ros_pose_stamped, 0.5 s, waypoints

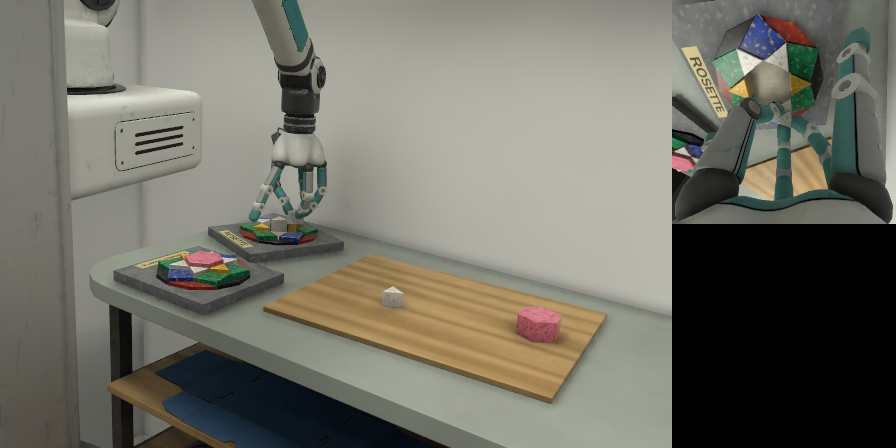R 718 48 75, 0 0 -100, -5 -100 0, 15, tips 0 -13 146, 95 -31 143, 9 14 146, -10 14 146, -97 -32 142. Base. Camera -445 -509 416, 89 36 -27, 39 -92 7
pose: {position: {x: 0.7178, y: 0.0480, z: 0.0752}, orientation: {x: 1.000, y: -0.024, z: 0.000, w: 0.002}}
gripper: {position: 0.0150}
thumb: {thumb_x: 0.0000, thumb_y: -0.0132, thumb_z: 0.1460}
index: {index_x: 0.0950, index_y: -0.0309, index_z: 0.1432}
middle: {middle_x: 0.0094, middle_y: 0.0136, middle_z: 0.1458}
ring: {ring_x: -0.0100, ring_y: 0.0136, ring_z: 0.1459}
little: {little_x: -0.0968, little_y: -0.0316, little_z: 0.1419}
base: {forward: 0.0000, left: 0.0000, turn_left: 0.000}

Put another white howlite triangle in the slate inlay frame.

pose: {position: {x: 0.7174, y: 0.0500, z: 0.0669}, orientation: {x: 1.000, y: -0.014, z: 0.000, w: 0.002}}
gripper: {position: 0.0005}
thumb: {thumb_x: 0.0000, thumb_y: -0.0028, thumb_z: 0.1402}
index: {index_x: 0.0995, index_y: -0.0324, index_z: 0.1393}
middle: {middle_x: 0.0023, middle_y: 0.0053, middle_z: 0.1402}
ring: {ring_x: -0.0025, ring_y: 0.0055, ring_z: 0.1407}
little: {little_x: -0.0941, little_y: -0.0303, little_z: 0.1431}
base: {forward: 0.0001, left: 0.0000, turn_left: 0.000}
